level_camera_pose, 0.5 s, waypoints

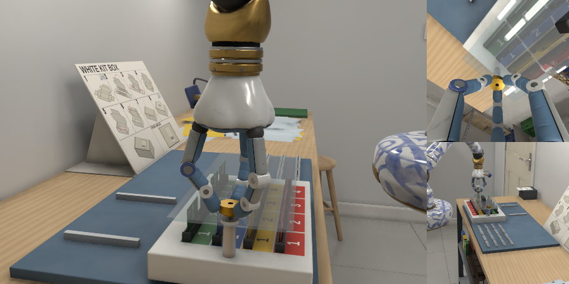R 24 172 463, 0 100 1, 100 0 6, 21, tips 0 -20 146, 16 9 145, -16 9 146. Base. Camera 298, 0 21 98, 100 -2 0
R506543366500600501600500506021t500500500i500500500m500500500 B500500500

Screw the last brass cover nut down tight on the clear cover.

R506544366500600500589500454007t500513494i486491492m514491491
